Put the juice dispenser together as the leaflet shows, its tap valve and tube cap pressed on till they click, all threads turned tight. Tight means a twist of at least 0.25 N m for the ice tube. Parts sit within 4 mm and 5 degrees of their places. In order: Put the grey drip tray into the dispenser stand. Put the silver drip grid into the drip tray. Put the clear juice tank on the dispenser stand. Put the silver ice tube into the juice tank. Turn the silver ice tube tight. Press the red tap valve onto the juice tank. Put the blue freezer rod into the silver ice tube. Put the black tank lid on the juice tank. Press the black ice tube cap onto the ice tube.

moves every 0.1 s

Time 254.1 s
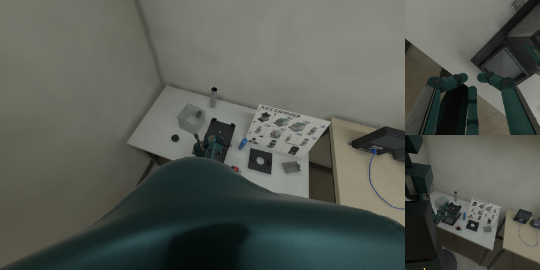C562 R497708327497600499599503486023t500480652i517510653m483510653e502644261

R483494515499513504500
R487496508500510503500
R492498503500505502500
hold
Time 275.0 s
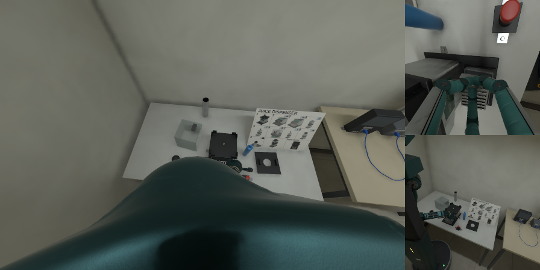C562 R544710309503595530442526423002t500494650i506503651m487508652e484642235

R501503502497497500500
R499504500
R499504499501499499500
R497503498
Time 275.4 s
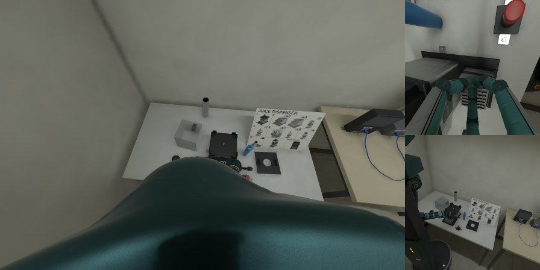C562 R543712308503596529445526421002t500494650i506503651m487508652e485643235

R496503496
R497502498
R499502499498500502500
R500503502495500504500
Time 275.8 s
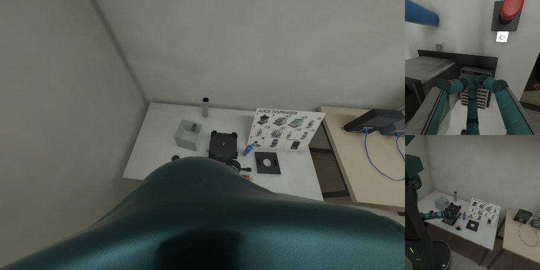C562 R542713308502596527444524420002t500494650i506503651m487508652e484642235

R502505504493500504500
R502509503493500503500
R502511502495500502500
R501511502
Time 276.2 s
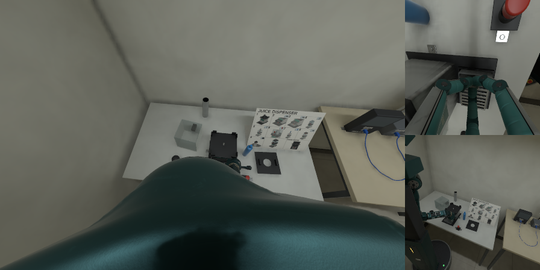C562 R543717309498598519443515419002t500494650i506503651m487508652e489644238

R502509502
R501506501
hold
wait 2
R500501500t500520486i472484475m534481473
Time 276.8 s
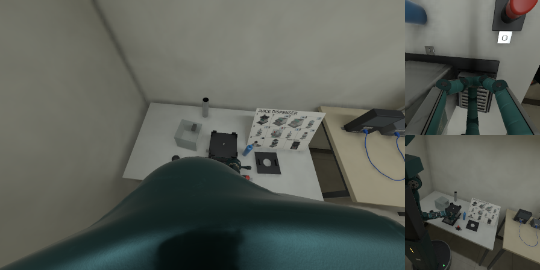C562 R543719309498598519443515419002t500494650i505503651m487508652e490644239

Rt500508494i486492488m521488486
Rt500493501i504502499m503498497
Rt500487503i511506502m497502500
R500499500t500486503i512507503m496502500
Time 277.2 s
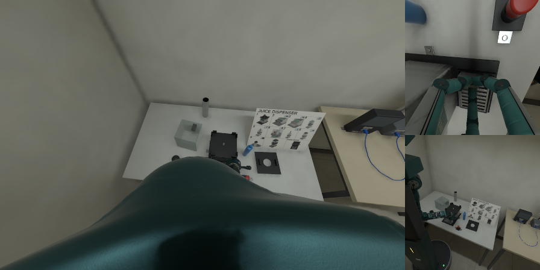C562 R543719309498598519443515419009t500488651i509505650m486508652e490644240

R500498500t500488503i512507503
R500496500t500497500i505503501
R500494500t500501500i501500500
R500495500i498499500
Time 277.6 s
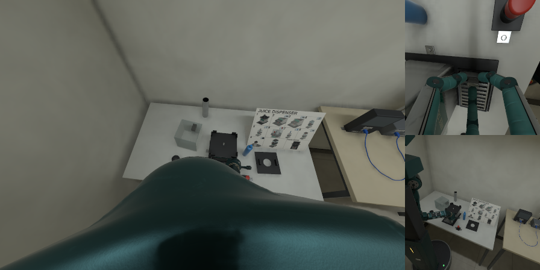C562 R543718309498598519443515419025t500479652i519511653m483510652e490644239

Rt500502500m501500500
hold
hold
R499495490499500500500t500497500i502501500m498501500
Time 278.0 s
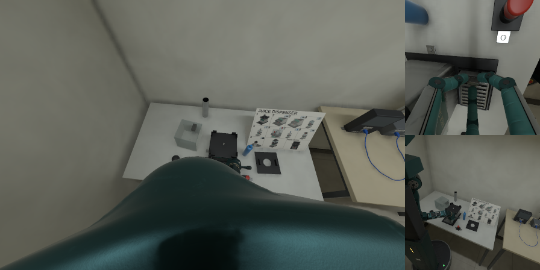C562 R543717309498598519443515419022t500482652i517510653m483510652e490644239

R497490477498499500500t500489500i507504500m493504500
R492484465498496502500t500484500i512507500m488507500
R488479460498493504500t500483500i515509500m485509500
R482471461499488504500t500483500i516509500m484509500
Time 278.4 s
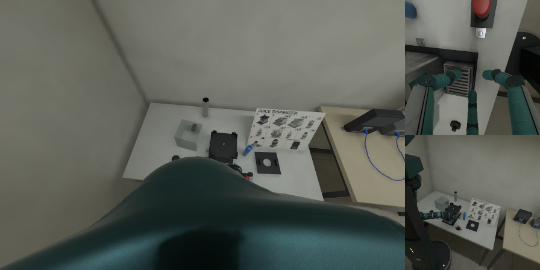C562 R540710295494598517448511415053t500464653i530517653m471517652e481642236

R477465467501484502500t500483500i516509500m484509500
R475459478504479499500t500483500i516509500m484510500
R475457489506474498500t500483500i517510500m483510500
R478460502506471497500t500483500i517510500m483510500
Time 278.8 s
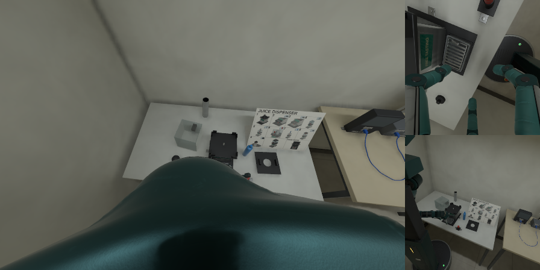C562 R530693287490597521477518404097t500443653i549528653m451528653e469639238

R481465514504469498500t500482500i517510500m484510500
R483474528501469499500t500482500i516509499m484509500
R484481539498470501500t500482500i516509499m484509500
R481486549496471501500t500490500
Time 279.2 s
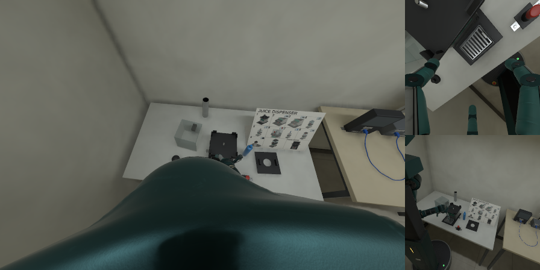C562 R522683299484597516519519404144t500419653i570540653m430540653e478641236

R477489555496472500500t500493500
R473490556497471499500t500496499
R472491553499470498500t500499500
R474492548500469497500
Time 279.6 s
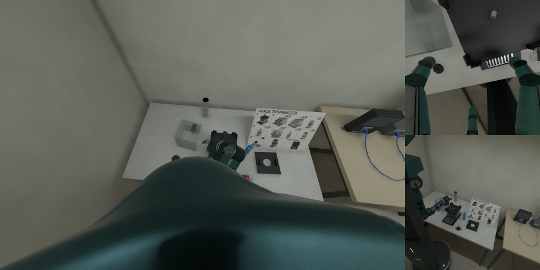C562 R512679320483599505557513419148t500415653i573542652m427542653e498645246

R475494544501468496500t500501500
R475497542502468496500
R472500542502469497500
R468502543501469497500
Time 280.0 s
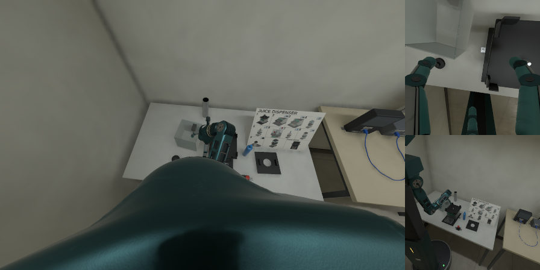C562 R501679336488599499587510452148t500416652i573542652m427542653e504643265

R465504542501469497500
R463504541502469496500
R463503539502470496500
R466502534502473496500
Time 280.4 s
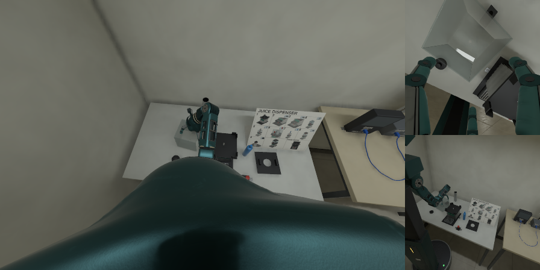C562 R487680353495600497600505494148t500416652i573542652m427542653e502635286

R470502528502476497500
R475503522502480497500
R480505517502484498500
R486508511502489499500
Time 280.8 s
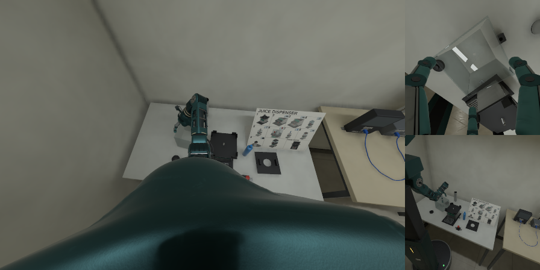C562 R477682361500600499598500521148t500416652i573542652m427542653e497628299

R492510506502494499500
R497507502
R499503500500499500500
hold
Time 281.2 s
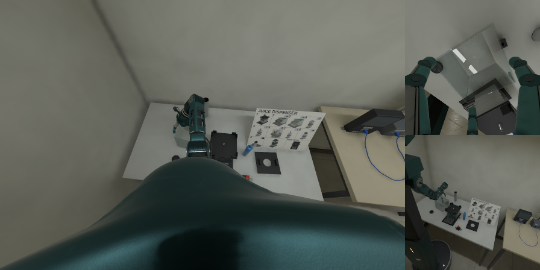C562 R476684362501600500597500525148t500416652i573542652m427542653e496626301

hold
hold
Rt500496498i504502498m496502498
Rt500488493i511506494m489506493
Rt500481487i518510488m482510488
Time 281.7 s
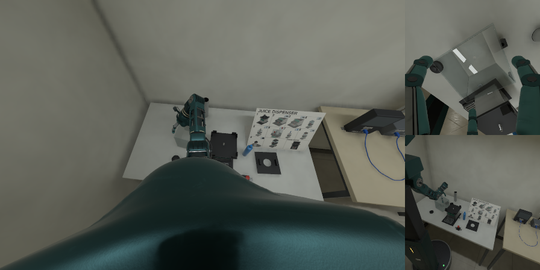C562 R476684362500600500597500524148t500408648i579546649m421545649e496626301

Rt500481486i518510487m482511487
Rt500487489m487507490
hold
Rt500498498
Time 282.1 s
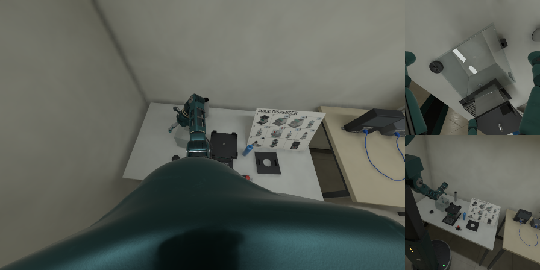C562 R476684362500600500597500524148t500392635i594554638m406554638e496626301

hold
R500502500
R500509500
R500518500
R500523500
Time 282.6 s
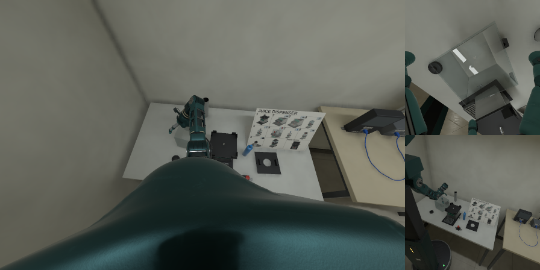C562 R476688362500600499597500524148t500392635i594554638m406555637e496626301

R499524500
R500521500
R500516500
R500508500501501500500
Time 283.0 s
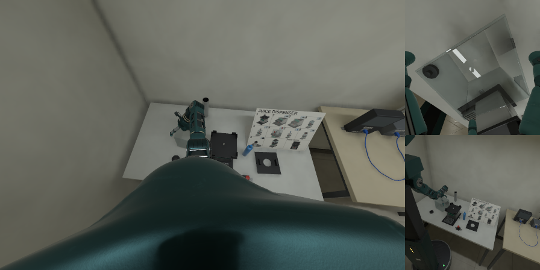C562 R476697362500600499597500524148t500392635i594554638m406555637e496625303

hold
R500500499
hold
Rt500504503i497499501m503498501
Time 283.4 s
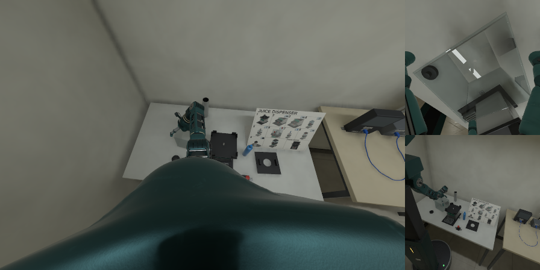C562 R476697362500600500597500524148t500392635i594554638m406555637e496625302

R500501500t500509508i492496505m508495505
Rt500512510i489494508m511494508
R500501501t500510508i489494508m511494508
R500501501t500510507i491495507m510494508
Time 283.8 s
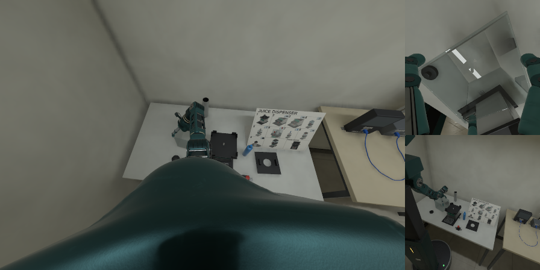C562 R476698362501600500597500524148t500403645i585549644m414549644e496625302

Rt500509506i495497503m501500500
Rt500503500i492495504m510495505
Rt500515504i475486509m527485510
Rt500527507i459476510m544475512
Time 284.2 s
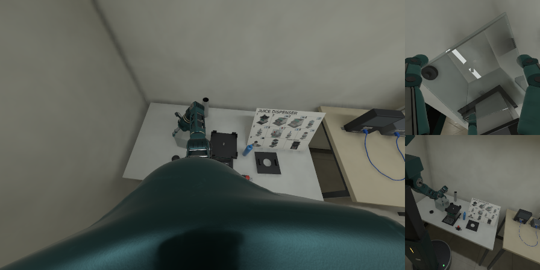C562 R476698363500600500597500524148t500406646i581547646m416548644e496625303

Rt500530508i456475509m547473511
Rt500530508m545474510
hold
Rm544474510
R499502499m544474510
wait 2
R499490502500498500500
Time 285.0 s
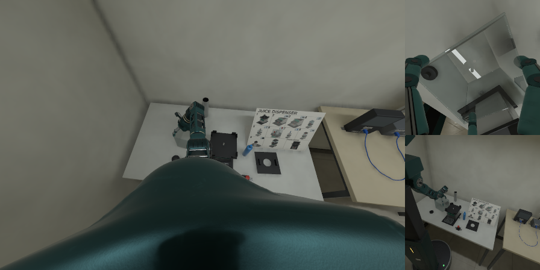C562 R476698363500600500597500524148t500407646i578545647m419547645e496625303

R499477508502496499500i460477508m544473510
R499463522506490497500t500531508m544473510
R499457532509484495500m543473510
R498452541511479493500m543473510
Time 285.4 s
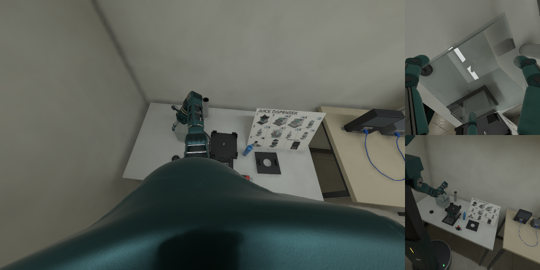C562 R475684372504600509592492540148t500407646i578545647m419547645e494621307

R498450544512477492500i461477508m543472510
R498448545512475491500i461477508m543472510
R499448541511473490500t499531508i461477508m543472510
R503450537511472488500t499531508i461477508m543472510
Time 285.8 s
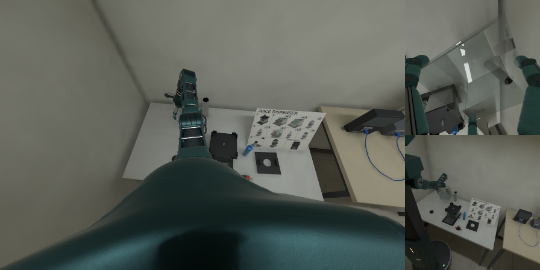C562 R475663390510596527569473567148t500407646i578545647m419547645e490605319

R509456531510472487500t499531508i461477508m543472510
R517466526509472486500t499531508i461477508m543471510
R524476521507472485500t499531508i462477508m543471510
R531486515505472484500t499531508i462477508m543471510
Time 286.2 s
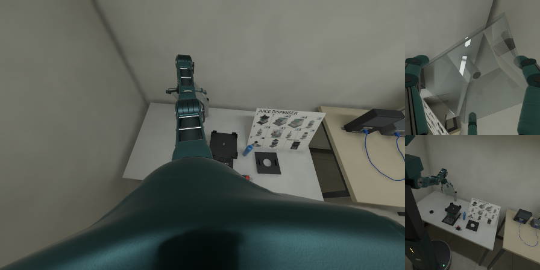C562 R483651401514589543530455584148t500407646i578545647m419547645e488594325

R535490512503472484500t499531508i462477508m542471510
R536494509501472486500t499531508i462477508m542471510
R534495506499472489500t499532508i462477508m542470510
R532495503498473491500t499532508i462477508m542470510
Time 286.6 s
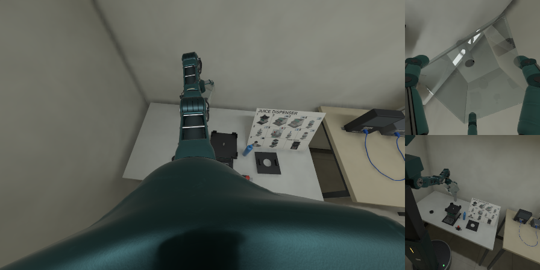C562 R497649404511587548486454588148t500407646i578545647m419547645e492592326

R531493501496473492500t499531508i462477508m542470510
R529493498495473493500t499531508i463477508m542470509
R528492496494473495500t499531508i463477508m542470509
R527494492493473495500t499532508i463476508m542469509
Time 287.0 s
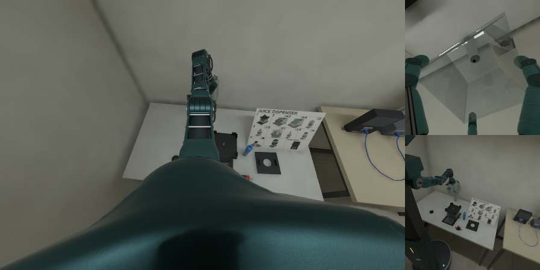C562 R509647404501590543449463578148t500407646i578545647m419547645e498592326

R527493490493474495500t499531508i463477508m542469509
R525495485492474496500t499531508i463477508m542469509
R524495483492474496500t499532508i463477508m542469509
R522497479492474495500t499532508i464477508m542469509
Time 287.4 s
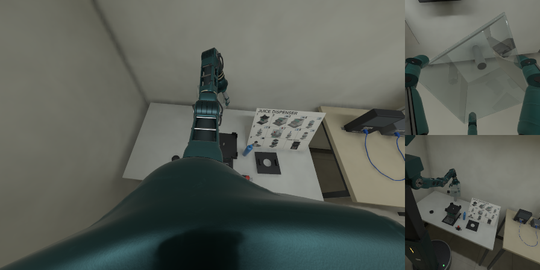C562 R519645397493595531421476557148t500407646i578545647m419547645e504595325

R521499475492474494500t499532508i464477508m542469509
R518501470492475494500t499532508i464477508m542469509
R515502465493475494500t499532508i464477508m542469509
R512504458494475494500t499532508i465477508m542469509
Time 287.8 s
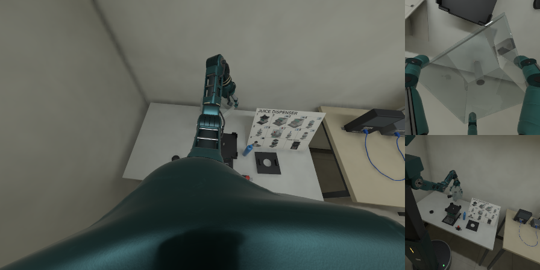C562 R526646384492598517404488526148t500407646i578545647m419547645e506607318

R511504452494475494500t499532508i465477508m542468509
R510503446494475495500t499532508i465477508m542468509
R509502444494474496500t499532508i465477508m541468509
R508502445494475496500t499532508i466477508m541468509
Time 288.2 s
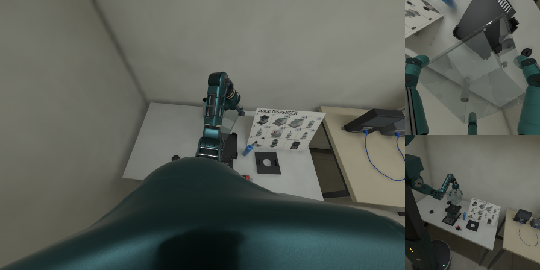C562 R530648362495600507401496491148t500407646i578545647m419547645e507623303

R508502449495477496500t499532508i466477508m541468509
R506503457496480497500t499532508i466477508m541468509
R505505464496483498500t499532508i466477508m541468509
R504508475496488498500t499532508i466477508m541468509
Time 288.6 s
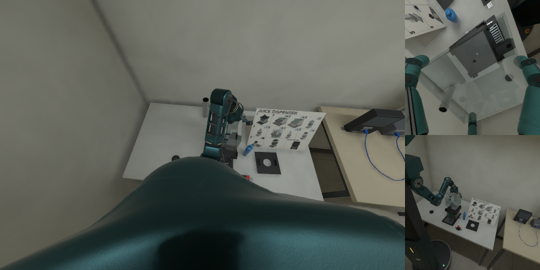C562 R533650345499600501407499464148t500407646i578545647m419547645e507633290

R503510484498493499500t499532508i467478508m541468509
R501507493499497499500t499533508i467478508m541468509
R500502497499499500500t499533508i467478508m541467509
Rt499533508i467478508m541467509
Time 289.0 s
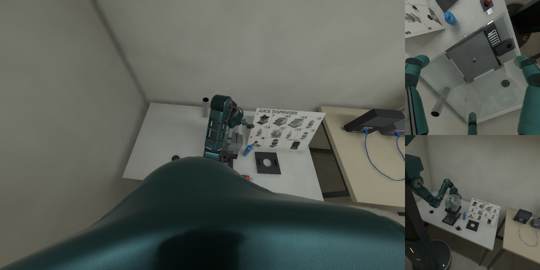C562 R534653342500600499408499460148t500407646i578545647m419547645e507636285

Rt499533508i468478508m541467509
R500499500t499533508i468478508m541467509
R500503500t499533508i468478508m541467509
R501508499t499533508i468478508m541467509
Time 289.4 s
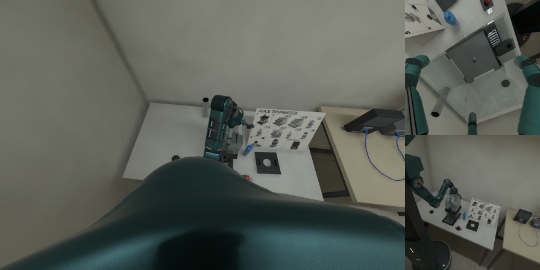C562 R534654343500600499408499460148t500407646i578545647m419547645e507636285

R501512499t499533508i468478508m541467509
R500512499t499533508i469478508m541467509
R499511499t499533508i469478508m541467509
R499510499t499533508i469478508m541467509
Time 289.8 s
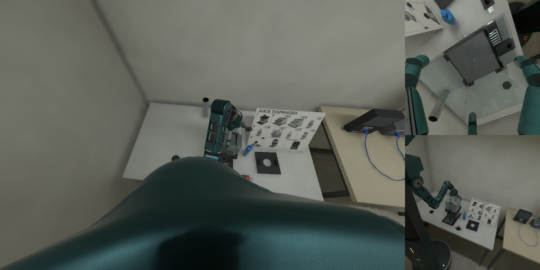C562 R534659342499600499408499460148t500407646i578545647m419547645e506637282

R500509500t499533508i469478508m541467509
R500507500t498533508i469478508m541466509
R500504500t498533508i470479508m541466509
R500502500t498533508i470479508m541466509
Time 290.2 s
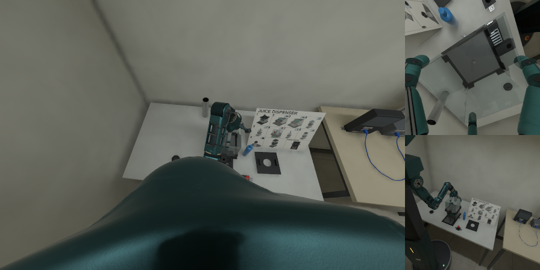C562 R534663342500600499408499460148t500407646i578545647m419547645e506638280

Rt498533508i470479508m541466509
Rt498533508i470479508m541466509
Rt498534508i470479508m541466509
Rt498534508i470479508m541466509
R500501499t499525508i478484508m531475510
Rt499508504i493495504m510492506
R500502499t500499500i501500500m500500501
Rt500499499i501500499m499500500
R500501500t500499499i501501499m500500499
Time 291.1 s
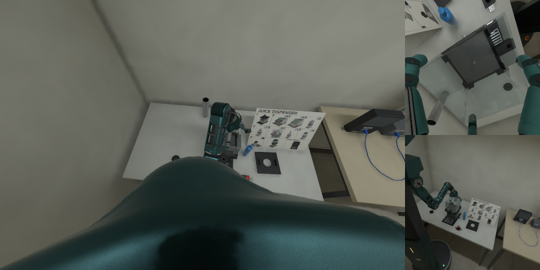C562 R534663343499600499408499460148t500405645i581547646m415549644e506638280

Rt500499498i501501498m500500499
R500500500t500494495i506503497m496502498
R500499500t500486488i513507492m491505494
R500497500t500488491i512507493m490506494
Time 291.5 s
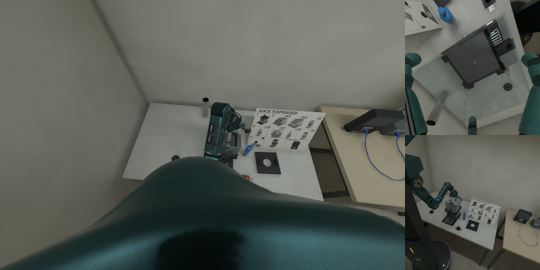C562 R534663342499600499408499460148t500395637i589552641m410552640e506638280

R500492500t500493495m494504496
R500486500t500499500
R500478500
R500474500
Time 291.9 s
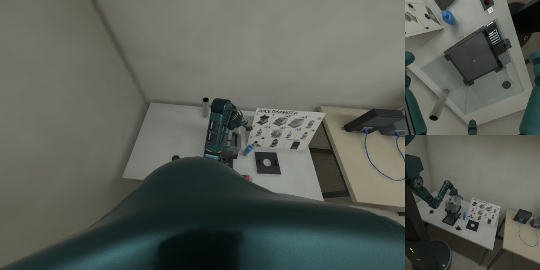C562 R534656342500600499408499460148t500391635i594554637m405555637e506637283

R500482500
R500493500
hold
hold
R499487502500499499500t500506505i494497503m506497503
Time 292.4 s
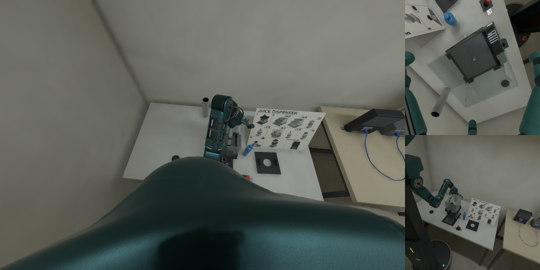C562 R534653342500600499408499460148t500391635i594554637m405555637e507636285

R495476505501497499500t500511510i490494508m511494508
R481480516501491498500t500511510i489494508m511494508
R466494527499485498500t500510508i490494508m510494508
R452505534498480498500t500511507i491495506m509495507
